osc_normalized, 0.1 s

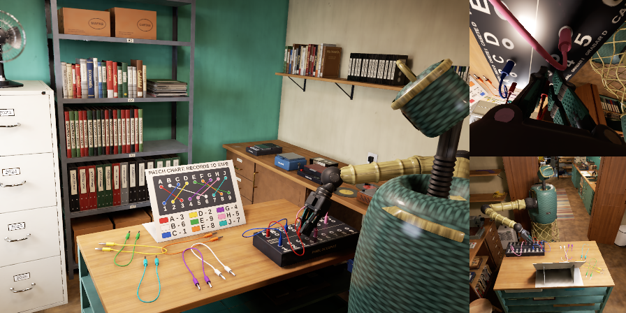R 557 -321 922, 14 51 -85, -96 28 1, 12. Camera -149 907 1575, 64 -72 -26, -74 -67 5

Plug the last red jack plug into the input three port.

[0.000, 0.001, -0.006, -0.032, 0.007, 0.000, 1.00]
